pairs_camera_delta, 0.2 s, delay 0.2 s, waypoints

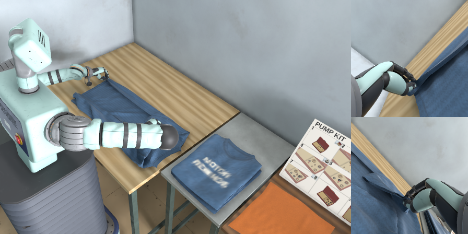R -93 59 1532, 30 40 87, 63 -77 13, 0, tips 14 37 102, 18 48 105, 3 45 104. L -404 -222 1832, 26 45 86, -67 73 -17, 0, tips 15 -37 102, 20 -48 105, 3 -44 103. Base. Camera 1174, 5 -72 -69

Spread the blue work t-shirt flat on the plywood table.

R: position x=-15 y=+14 z=-6 rotation rx=-0.2 ry=-1.4 rz=-0.7 thumb thumb_x=+1 thumb_y=+13 thumb_z=-6 index index_x=-1 index_y=-12 index_z=-5 middle middle_x=+0 middle_y=-3 middle_z=-1 | L: position x=-6 y=+7 z=-3 rotation rx=+0.8 ry=+0.5 rz=-0.4 thumb thumb_x=+0 thumb_y=-13 thumb_z=-6 index index_x=-3 index_y=+14 index_z=-6 middle middle_x=+1 middle_y=+2 middle_z=-1 | base forward=+0 left=+0 turn_left=+0.0
